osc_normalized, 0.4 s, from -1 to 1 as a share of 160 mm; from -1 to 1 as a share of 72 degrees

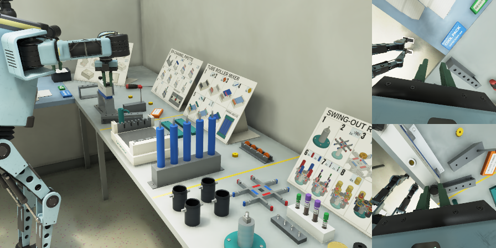R 459 -153 972, 0 0 -100, 71 -70 0, 20. L 418 267 993, -1 1 -100, 100 1 -1, 30. Base. Camera -666 -1689 1508, 69 61 -38, 66 -75 0

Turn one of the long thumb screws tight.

[0.000, 0.000, 0.000, 0.000, -0.001, -0.501, 0.99, 0.000, 0.000, 0.000, 0.000, 0.000, 0.000, 0.45, 0.000, 0.000, 0.000]
